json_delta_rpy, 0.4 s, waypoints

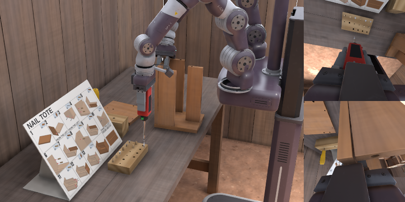R 412 51 998, -3 55 -84, -100 -6 0, 20. L 345 417 1014, 2 1 -100, 0 -100 -1, 46. Base. Camera -168 1684 1663, 32 -85 -42, -93 -36 0

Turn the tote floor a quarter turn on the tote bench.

{"right": {"position": {"x": 3.3, "y": -65.5, "z": 12.6}, "rotation": {"roll": 15.3, "pitch": 0.2, "yaw": -0.2}, "grip": 0.17}, "left": {"position": {"x": -0.1, "y": -1.7, "z": 1.8}, "rotation": {"roll": 0.1, "pitch": 0.0, "yaw": 0.0}, "grip": 0.38}, "base": {"forward": 0.1, "left": 0.0, "turn_left": 0.0}}
